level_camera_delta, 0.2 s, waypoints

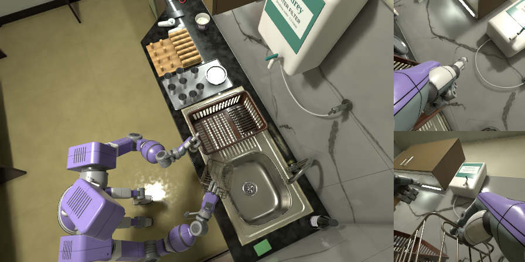R 58 1206 171, 33 44 83, 23 -90 38, 0, tips 16 51 120, 24 48 125, 5 39 120, -10 43 56. L 15 1153 349, 97 -6 -23, -23 5 -97, 0, tips 65 -95 80, 22 -40 59, 5 -39 58, -12 -37 52. Base. Camera 2293, -2 94 35, 100 2 0

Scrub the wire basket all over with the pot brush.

R495516482496500501500t510526482i491477487m500501502r500500500 L500500500t499500500i500497498m500496497r499498498 B500500500
